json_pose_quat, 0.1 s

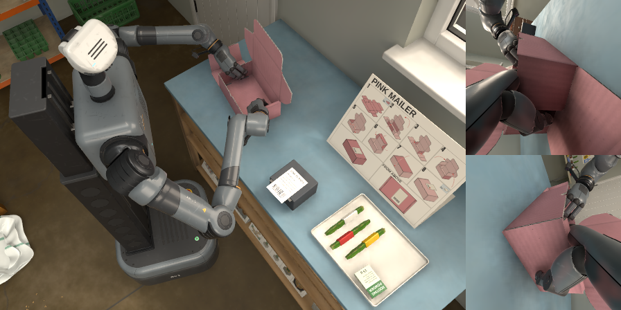R 526 89 31, 52 20 -83, -23 97 9, 8, tips 16 36 121, 25 60 123, 6 60 123, -14 61 121. L 487 323 26, 60 -6 -80, -9 99 -14, 0, tips 17 -38 123, 24 -52 125, 6 -54 125, -13 -55 120. Base. Camera 280 -788 1288, 6 51 -86, 97 -24 -7
{"right": {"position": [0.526, 0.089, 0.031], "rotation": [0.279, -0.100, 0.952, 0.078], "gripper": 0.008, "thumb": [0.016, 0.036, 0.121], "index": [0.025, 0.060, 0.123], "middle": [0.006, 0.060, 0.123], "ring": [-0.014, 0.061, 0.121]}, "left": {"position": [0.487, 0.323, 0.026], "rotation": [0.315, -0.065, 0.945, -0.055], "gripper": 0.000, "thumb": [0.017, -0.038, 0.123], "index": [0.024, -0.052, 0.125], "middle": [0.006, -0.054, 0.125], "ring": [-0.013, -0.055, 0.120]}, "base": [0.000, 0.000, 0.000]}

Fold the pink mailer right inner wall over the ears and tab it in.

{"right": {"position": [0.527, 0.087, 0.011], "rotation": [0.280, -0.105, 0.951, 0.075], "gripper": 0.000, "thumb": [0.019, 0.051, 0.116], "index": [0.025, 0.054, 0.121], "middle": [0.006, 0.055, 0.122], "ring": [-0.014, 0.058, 0.121]}, "left": {"position": [0.488, 0.323, 0.020], "rotation": [0.312, -0.066, 0.946, -0.056], "thumb": [0.023, -0.055, 0.117], "index": [0.023, -0.040, 0.120], "middle": [0.006, -0.052, 0.124], "ring": [-0.013, -0.054, 0.120]}}
